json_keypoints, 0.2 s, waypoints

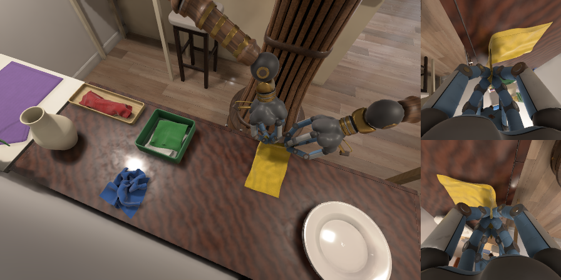R 619 -17 82, 25 36 -90, -74 67 6, 6, tips 0 -13 176, 12 1 175, -1 12 174, -10 -1 175. L 619 59 86, 20 -62 -75, 81 54 -23, 8, tips 0 15 176, 12 0 176, -1 -13 176, -9 0 174. Base. Camera 1036 -112 745, -44 -15 -88, -35 93 2
{"right": {"points": [589.1, -60.5, 190.1, 628.9, -25.6, 81.6, 609.9, -8.5, 83.2], "thumb": [0.0, -13.4, 176.2], "index": [12.3, 1.5, 175.3], "middle": [-0.8, 11.7, 174.2], "ring": [-10.1, -0.6, 174.5]}, "left": {"points": [594.4, 134.2, 176.7, 630.5, 67.1, 82.9, 607.5, 51.6, 89.4], "thumb": [0.0, 14.6, 176.3], "index": [12.2, -0.3, 175.6], "middle": [-1.2, -13.4, 175.6], "ring": [-9.4, 0.3, 174.1]}, "base": [0.0, 0.0, 0.000]}

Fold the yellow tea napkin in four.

{"right": {"points": [636.7, -60.5, 204.0, 654.9, -25.9, 90.1, 640.5, -12.5, 93.7], "thumb": [0.0, -10.0, 174.2], "index": [8.8, -0.4, 172.5], "middle": [-0.5, 8.4, 172.3], "ring": [-7.8, 0.5, 172.8]}, "left": {"points": [637.7, 133.2, 190.7, 653.2, 65.9, 92.1, 638.2, 54.9, 99.3], "thumb": [0.0, 11.6, 174.6], "index": [6.8, -0.1, 172.5], "middle": [0.1, -7.6, 172.5], "ring": [-7.7, 0.4, 172.6]}}
